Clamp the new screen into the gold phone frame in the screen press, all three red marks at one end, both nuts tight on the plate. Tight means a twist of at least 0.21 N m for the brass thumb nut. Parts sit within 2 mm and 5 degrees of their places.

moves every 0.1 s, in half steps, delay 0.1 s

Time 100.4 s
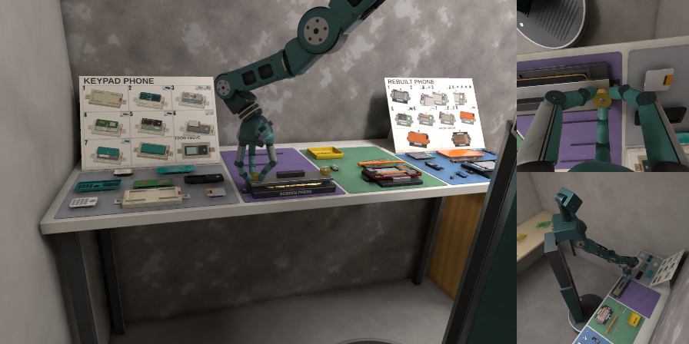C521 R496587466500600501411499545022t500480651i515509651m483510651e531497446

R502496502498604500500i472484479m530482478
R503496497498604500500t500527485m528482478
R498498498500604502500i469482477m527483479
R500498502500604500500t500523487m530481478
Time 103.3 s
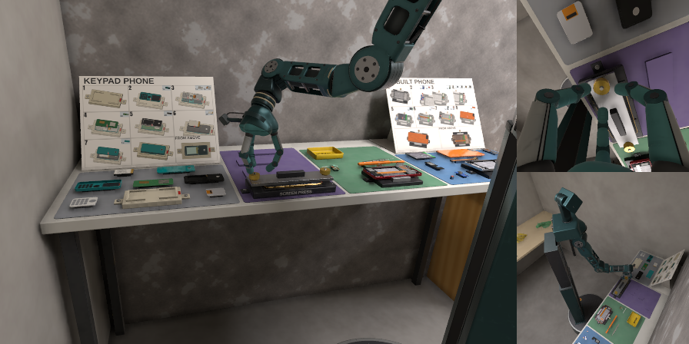C521 R500580467500600500559500580043t500470652i525515652m474515652e560514437

R599496524500494498500
R604500527500494498500
R604502527
R604502527
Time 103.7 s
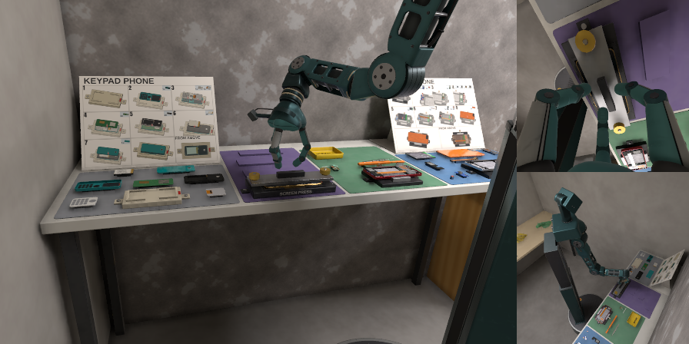C521 R523578473499600500556501583043t500470652i525515652m474515652e572517433

R600504526504508499500
R591508526504514499500
R567520516502506498500
R541530510500492498500
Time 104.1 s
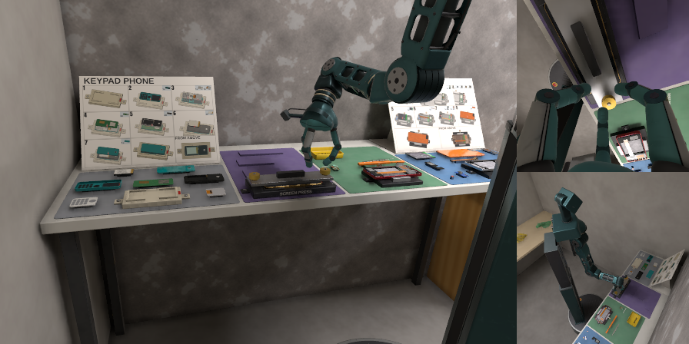C521 R543580478499600501560500580043t500470652i526515652m474515652e578518430

R522534506500484498500
R509530504498482498500
R502518502498488498500
hold
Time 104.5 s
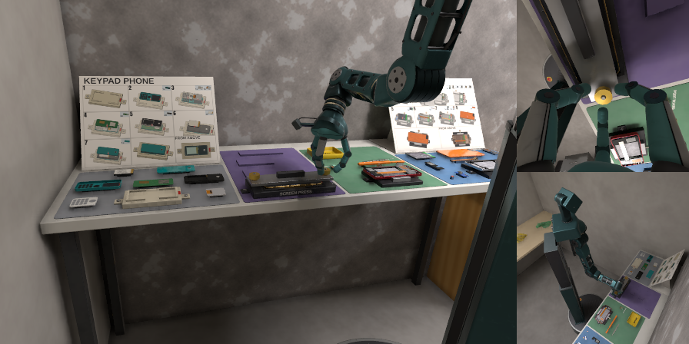C521 R547586479500600500551501586043t500470652i526515652m474515652e577518433

hold
hold
hold
hold
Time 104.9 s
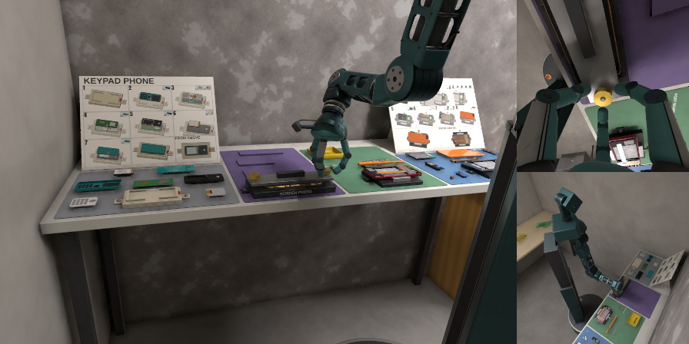C521 R547586479500600500551500586043t500470652i526515652m474515652e577518433

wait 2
Rt500504500i496498500m504498500
Rt500510500i491495500m509495500
Rt500511500i491495500m510494500
Rt500510500i491495500m510494500
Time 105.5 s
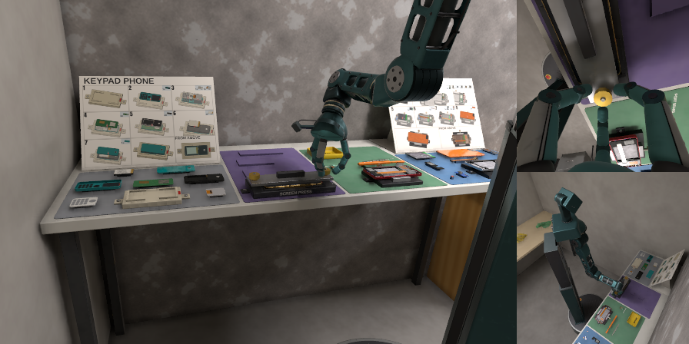C521 R547586479500600500551500586031t500477652i520512652m479512652e577518433

Rt500506497i491495496m509495496
Rt500515491i479488487m520489487
Rt500520488i475485482m525486482
Rt500518491i478487485m522487485
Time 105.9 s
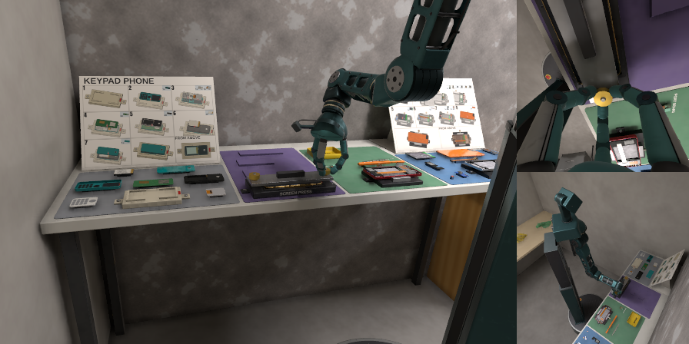C521 R547586479500600500551500586023t500481651i517510652m483510652e577518433

R500498500502522500500t500517491
R500498502502564500500
R500498502500594500500t500518491i477487485m524486485
R500498500500604500500t500520489i474485482m527484481
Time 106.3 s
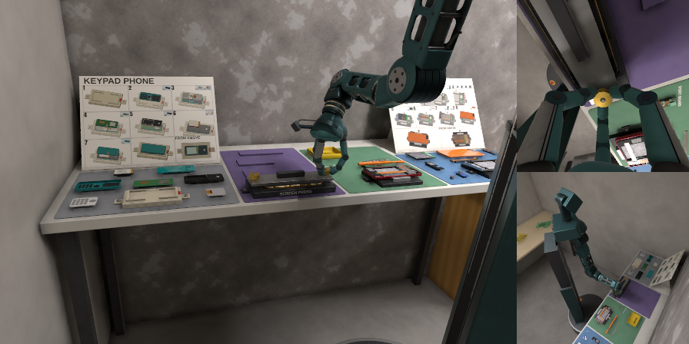C521 R547587479501600500574500567022t500481651i516510651m483510652e579519427

R500498500500604500500t500523487i471483479m530483478
R500498500500604500500t500524486i470483477m531482476
R500498498500602500500
R500498498502596500500
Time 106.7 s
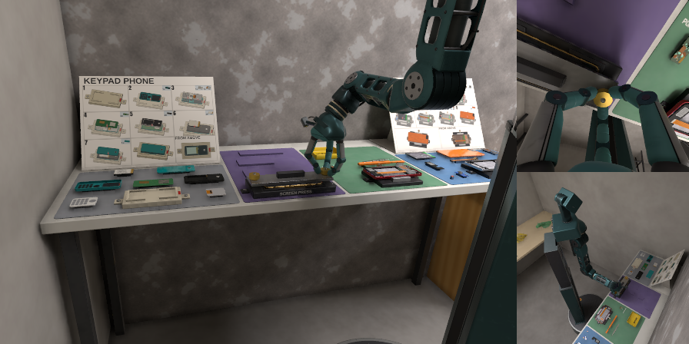C521 R547587479501600499600499507022t500482651i516509651m483510651e582520418

R500498498502586500500
R500498498502576500500
R500498498500570500500
R500498498500566500500
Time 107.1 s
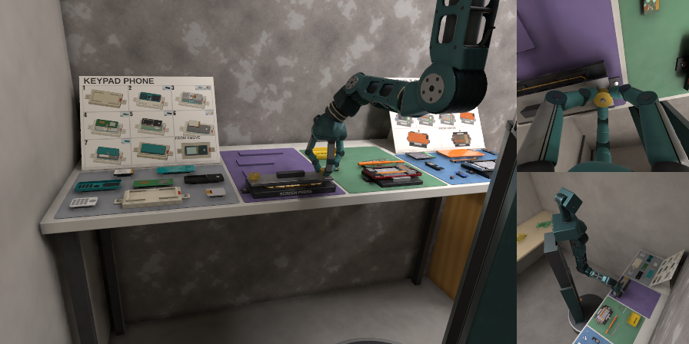C521 R547587479500600500580500441022t500482651i516509651m483510651e586519408

R500496498500548500500
R498496498502524500500
hold
R498496498500502500500
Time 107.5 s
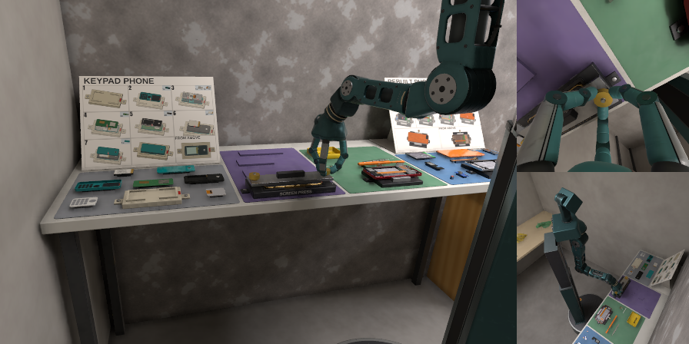C521 R547587479500600500561500421022t500482651i517510651m483510651e587519407

hold
hold
Rt500512494i483491490m517490490
Rt500499500i499500500m501500500
Ri501500500m499500500
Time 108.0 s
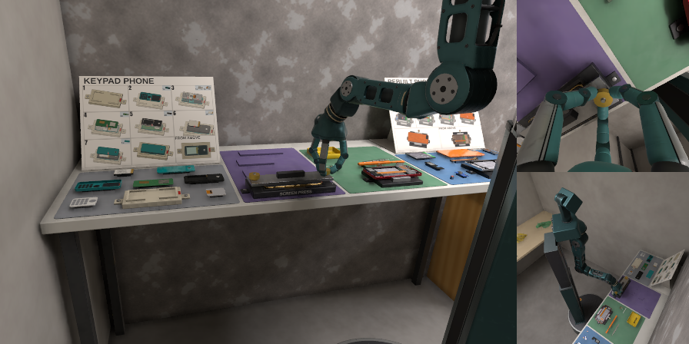C521 R547587479500600500561501421023t500481651i517510651m482510652e587519407

Rt500499500i501500500m499501500
R500500498t500498499i500500499m499501499
Rt500497500i501500499m498501500
Rt500497500i502501499m497502500
Rm498501500
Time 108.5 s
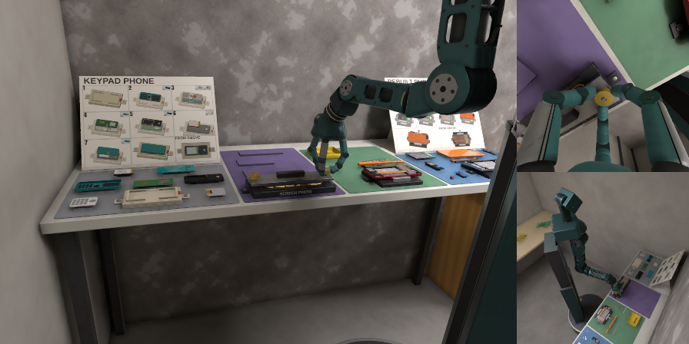C521 R547586479500600500561501420030t500478651i520512652m480512652e587519407

hold
Rt500498500i501501500m499501500
R500500500500488500500t500497501i502501501
R500500500500466500500m498501500
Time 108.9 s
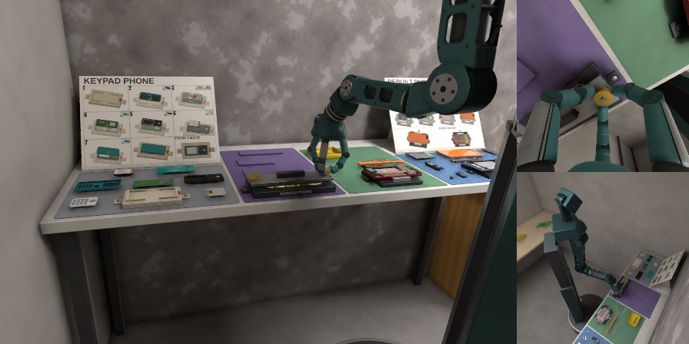C521 R547586479500600500561500421033t500476651i522513651m478513652e587519407

R500500500500450500500t500498501i502501501m499501501
R500500500500442500500t500498501
R500500500500436500500
R500500502500430500500
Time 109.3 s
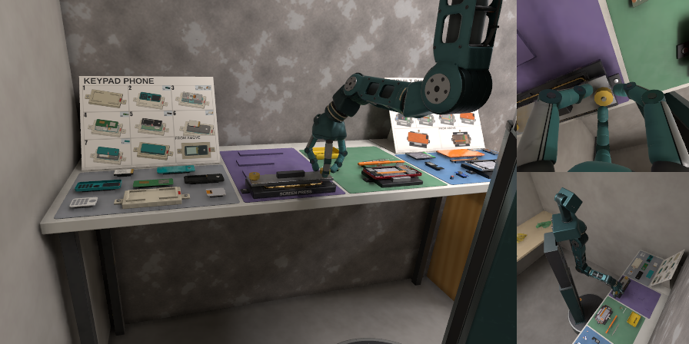C521 R547586479500600500586500449038t500473652i524514652m476514653e585519409

R500500502500422500500
R500500502500414500500
R500500502500408500500
R500500502500406500500
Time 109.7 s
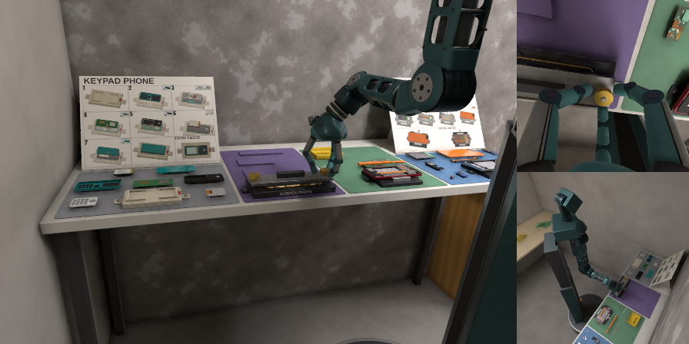C521 R547586479500600500600500506038t500472652i524514652m476514653e582520418

R500500500500406500500
R500498500500404500500
R500498500498426500500
R500500500498462500500
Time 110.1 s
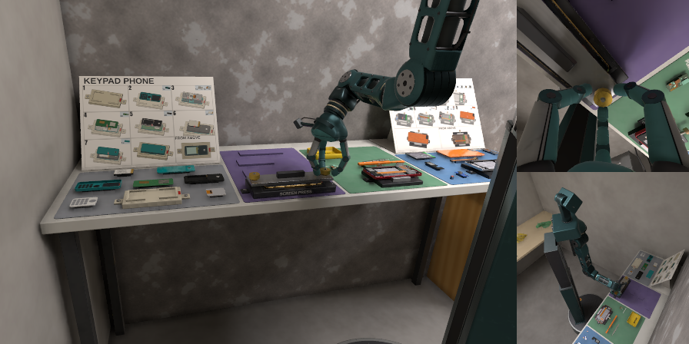C521 R547586479500600501574500568038t500472652i524514652m476514653e579519429

hold
hold
hold
Rt500506500i496497500m505497500
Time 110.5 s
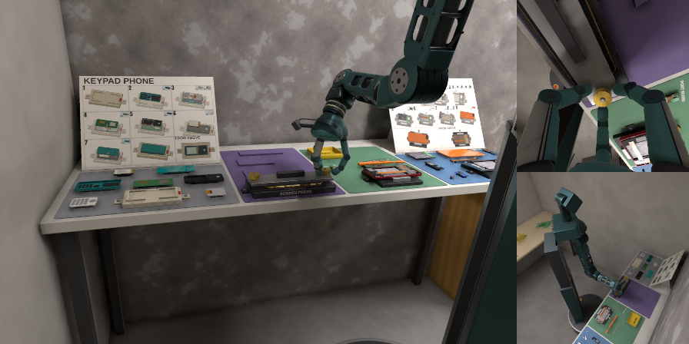C521 R547586479500600500567500574038t500472652i524514652m476514653e578519430

Rt500511500i491495500m510494500
Rt500509500i492496500m507496500
Rt500507497i491495496m510494495
Rt500516491i480489488m522487486
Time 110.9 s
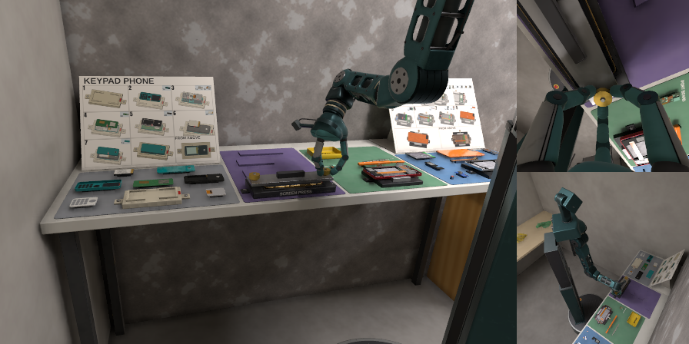C521 R547586479500600500567500574026t500479653i518510653m481511654e578519430

R500500500t500523486i472484480m530483478
R500498500500522500500t500518490i478487486m524486484
R500498500500558500500
R500498500500584500500t500517491
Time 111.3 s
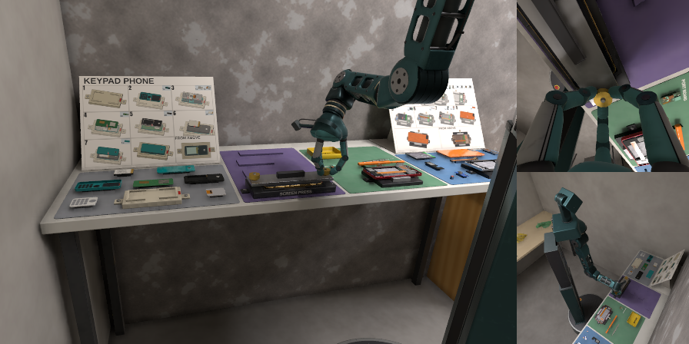C521 R547587479500600500575500566022t500481651i516509651m482510652e579519427

R502498498500594500500t500519490i476487484m528484481
R502498498500596500500t500521488i474485481m531482477
R502498498500598500500t500524486i471483478m534480474
R501498496500594500500
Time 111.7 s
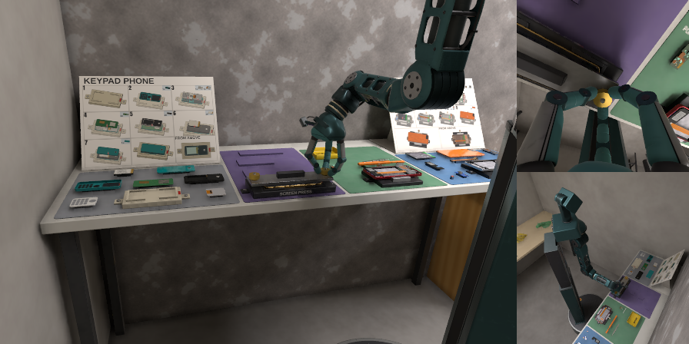C521 R547587480500600500600500505022t500482651i516509651m481511652e582520416

R501498496500586500500t500523487
R499498496500578500500i471484478
R496498501502570502500t500526485i471484479m532481475
R498500502502564500500i469483478m530482477
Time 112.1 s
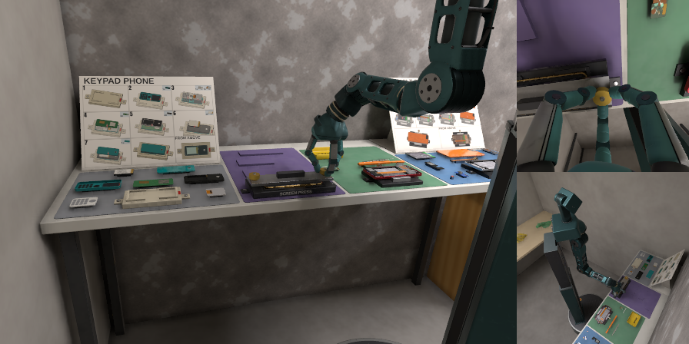C521 R547586479500600499589500454022t500480651i517510651m484509651e585519410

R502500502500562498500
R505498503500548500500t500522487i467481476m528483479
R504498501502526500500
Ri467481475m532482476
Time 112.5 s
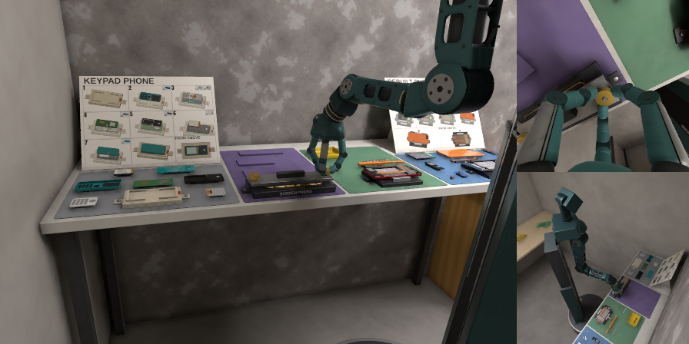C521 R547586480500600500563500422022t500483650i518510651m483510651e587519407

R502500498500504500500
hold
hold
Ri468483477m533482476
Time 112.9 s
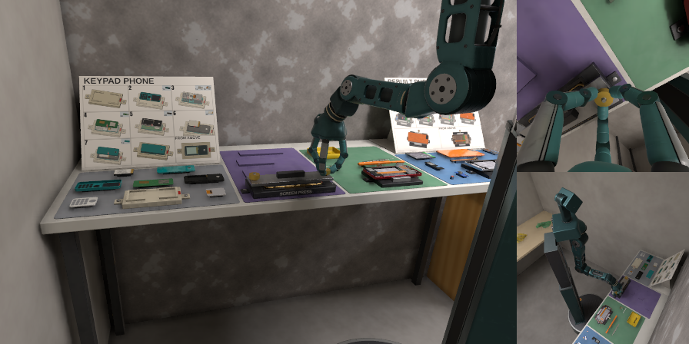C521 R547586480500600500562500421022t500483650i517510651m483510651e587519407

Rt500511494i483490490m518490490
Rt500501500i499500500m501500500
Rt500499500i501500500m499500500
R499500496t500498500i501501500
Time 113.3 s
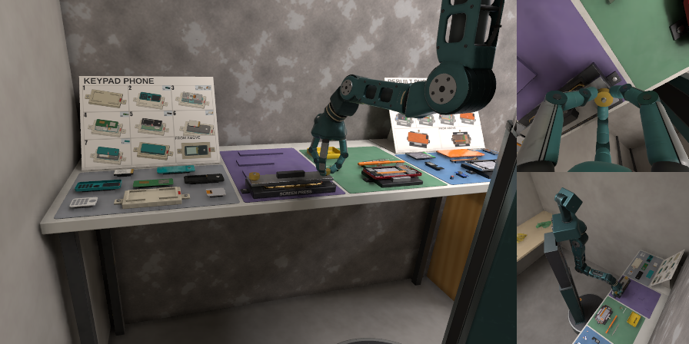C521 R547586480500600500562500421024t500482651i518511652m481511652e587519407

Rt500498499i501501499m499500499
Rt500498500i501501500m498501500
Rt500492501i506503500m494504501
R500500500t500491501i507504500
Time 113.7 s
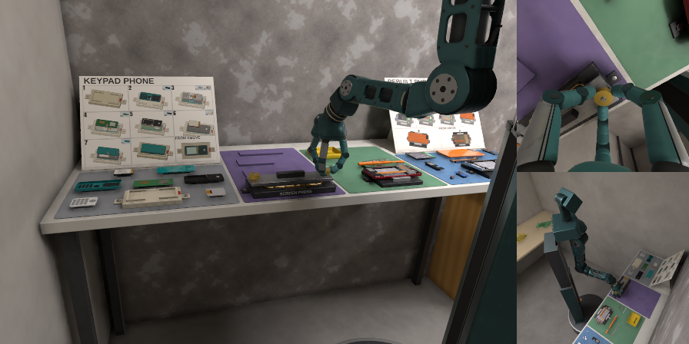C521 R547586479500600500561500421029t500478651i521512652m480512652e587519407

Rt500493501i505503500m495503500
hold
R500492500
R500478500m499500500
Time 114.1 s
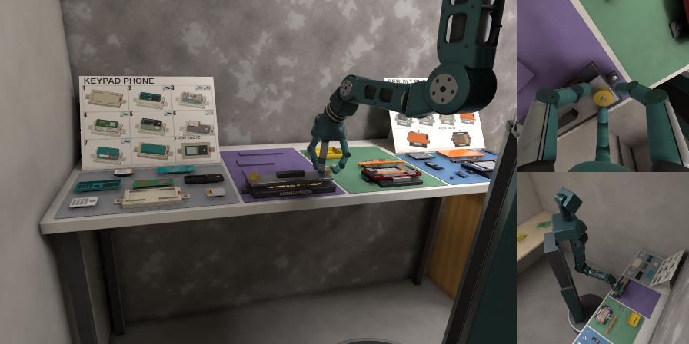C521 R547586479500600500561500421044t500470652i526515652m474515652e587519407

R500464500500496500500
R500456500500490500500
R500446500500480500500
R500432500500472500500
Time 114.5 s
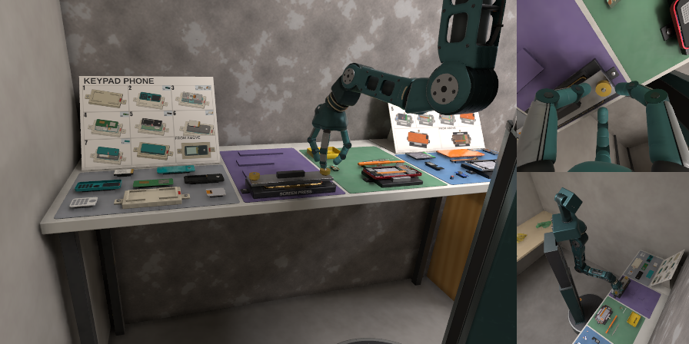C521 R547578479500600500565500424044t500470652i526515652m474515652e588519406

R500430502500468500500
R500438502500472498500
R500448500500476498500
R500454500498480500500
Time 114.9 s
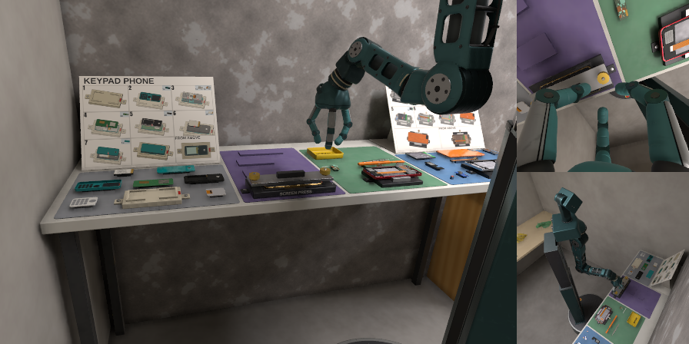C521 R547564479500600501579500439044t500470652i526515652m474515652e586519408

R500468500498486500500
hold
R500498500
hold
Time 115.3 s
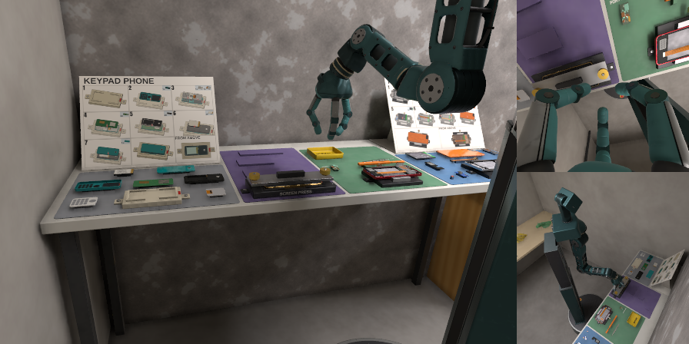C521 R547559479500600500584500446044t500470652i526515652m474515652e585519410

R500500500500500500500
hold
hold
hold
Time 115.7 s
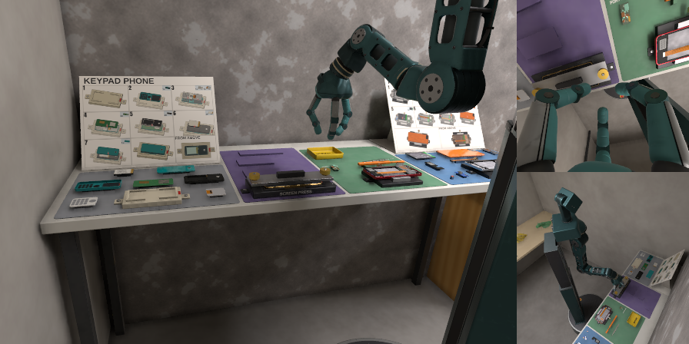C521 R547559479500600500584500446044t500470652i526515652m474515652e585519410

hold
hold
hold
hold
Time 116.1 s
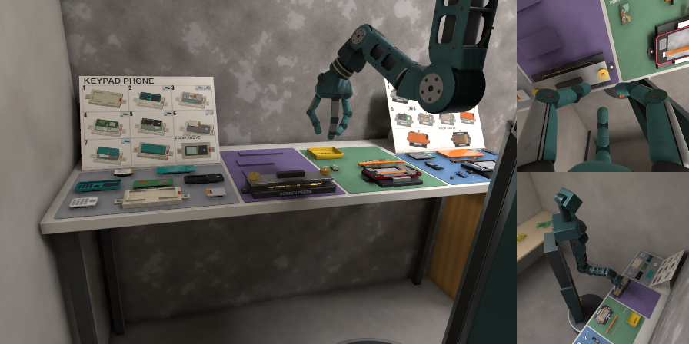C521 R547559479500600500584500446044t500470652i526515652m474515652e585519410

done
